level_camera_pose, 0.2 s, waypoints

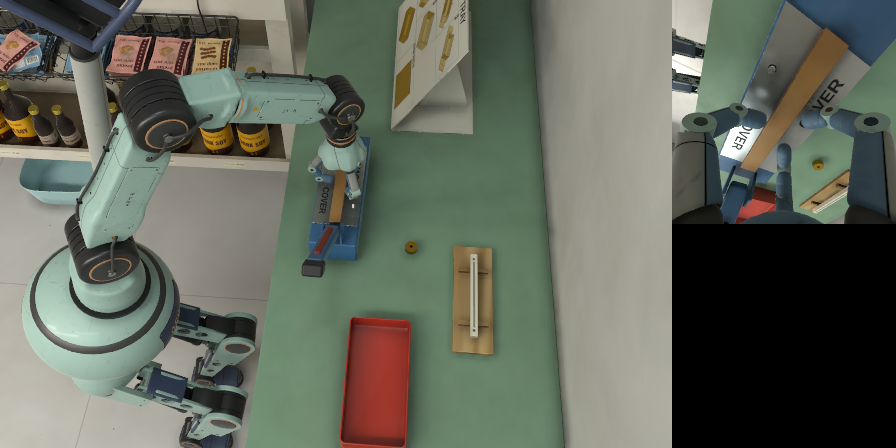R -30 1253 903, 0 100 -1, 99 0 -13, 43, tips 0 -29 133, 25 15 133, -25 15 133. Base. Camera 1334, -3 84 54, 100 4 0
R493813476500600499599500487043t500500500i500500500m500500500 B500500500

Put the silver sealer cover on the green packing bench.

R493816476500600499599500487043
